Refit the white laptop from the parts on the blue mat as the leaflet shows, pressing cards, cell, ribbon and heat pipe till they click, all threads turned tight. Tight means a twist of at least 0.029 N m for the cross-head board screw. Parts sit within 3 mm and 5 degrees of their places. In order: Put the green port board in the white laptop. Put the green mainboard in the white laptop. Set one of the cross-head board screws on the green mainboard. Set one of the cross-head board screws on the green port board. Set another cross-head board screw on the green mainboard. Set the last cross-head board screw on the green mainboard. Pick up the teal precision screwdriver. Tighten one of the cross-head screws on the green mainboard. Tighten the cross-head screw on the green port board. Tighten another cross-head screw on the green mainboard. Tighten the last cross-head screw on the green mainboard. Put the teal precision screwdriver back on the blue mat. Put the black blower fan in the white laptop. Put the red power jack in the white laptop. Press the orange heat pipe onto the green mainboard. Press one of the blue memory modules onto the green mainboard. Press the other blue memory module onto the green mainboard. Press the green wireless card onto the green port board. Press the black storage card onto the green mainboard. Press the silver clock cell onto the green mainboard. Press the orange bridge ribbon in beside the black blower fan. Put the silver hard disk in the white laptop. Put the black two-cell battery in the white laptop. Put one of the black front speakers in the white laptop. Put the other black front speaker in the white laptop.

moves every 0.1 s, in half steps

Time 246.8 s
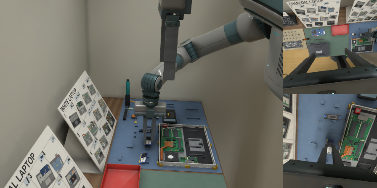C523 R514677541499600500600501499019e562593609 L517558428500600500500500600128e547503350

R591456591498506499500
R607480606498506499500
R602504603500506497500
R586518585
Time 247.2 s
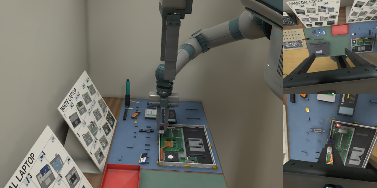C523 R530672559500600500600500496019e577585624 L518558429500600500500500600128e547503350

R556526555
R532528531
R513520513
hold
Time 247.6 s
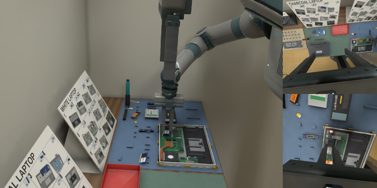C523 R535677564500600500600500495019e584582628 L517558429500600500500500600128e547503350

hold
R504500498
hold
hold
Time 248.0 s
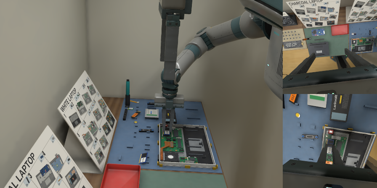C523 R535677564500600500600500495019e584583628 L517558429500600500500500600128e547503350

R501498498
hold
R501502498
R501506498499502502500
R501508498
R501506498
